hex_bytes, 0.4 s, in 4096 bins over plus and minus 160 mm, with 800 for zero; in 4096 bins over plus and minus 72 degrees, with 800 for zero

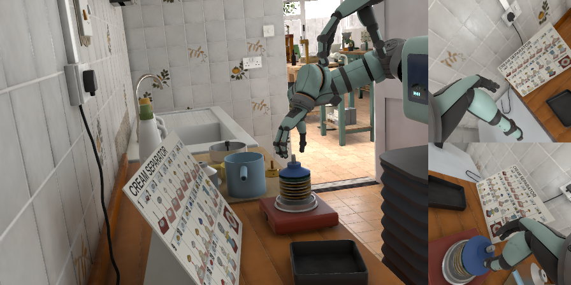R 176 309 1102, -1 100 0, -85 0 -53, 49, tips 12 8 105, 20 70 105, 5 70 106. L 220 52 715, 0 100 0, 99 0 12, 81, tips 13 10 103, 18 -89 104, 3 -90 105. Base. Camera 502, -2 23 97, 100 10 0

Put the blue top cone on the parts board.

80C7F099580081380088A7FF8508008007BD8008017B18007FF800800800800800000800800800800800800800800800800800800
